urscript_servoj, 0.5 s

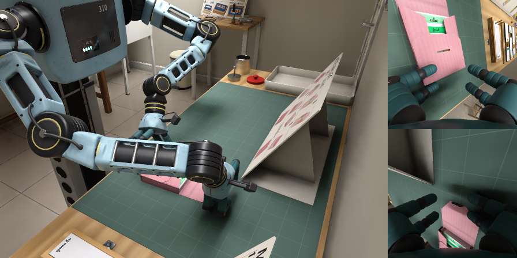R joints 47 18 -39 56 -108 79 -78, 576 -98 23, 0 57 -82, 6 -82 -57, 48, tips 19 -32 116, 19 32 116, -19 35 117, -19 -32 116. L joints 66 26 -106 117 -153 43 18, 348 -103 37, 27 -63 -73, -20 -77 60, 48, tips 19 32 116, 19 -32 116, -19 -32 116, -19 32 115. Torso joints 682. Base. Camera 757 -598 552, -40 74 -55, 88 47 -1
servoj([0.8289, 0.3195, -0.6833, 0.9802, -1.8813, 1.3852, -1.3552]) # right
rq_move(146) # right
set_thumb([0.019, -0.032, 0.116]) # right
set_index([0.019, 0.032, 0.116]) # right
set_middle([-0.019, 0.035, 0.117]) # right
set_ring([-0.019, -0.032, 0.116]) # right
servoj([1.1478, 0.4550, -1.8462, 2.0452, -2.6719, 0.7549, 0.3070]) # left
rq_move(145) # left
set_thumb([0.019, 0.032, 0.116]) # left
set_index([0.019, -0.032, 0.116]) # left
set_middle([-0.019, -0.032, 0.116]) # left
set_ring([-0.019, 0.032, 0.115]) # left
set_torso([0.682])
set_base([0.000, 0.000, 0.0000])

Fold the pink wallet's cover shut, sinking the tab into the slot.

servoj([0.8088, 0.3826, -0.6700, 1.1514, -1.8634, 1.4422, -1.2397]) # right
rq_move(145) # right
set_index([0.019, 0.033, 0.116]) # right
set_middle([-0.019, 0.033, 0.116]) # right
servoj([1.1403, 0.4580, -1.8491, 2.0280, -2.6688, 0.7296, 0.3040]) # left
rq_move(118) # left
set_thumb([0.019, 0.032, 0.115]) # left
set_index([0.019, -0.055, 0.119]) # left
set_middle([-0.019, -0.033, 0.116]) # left
set_base([0.000, 0.000, -0.0001])
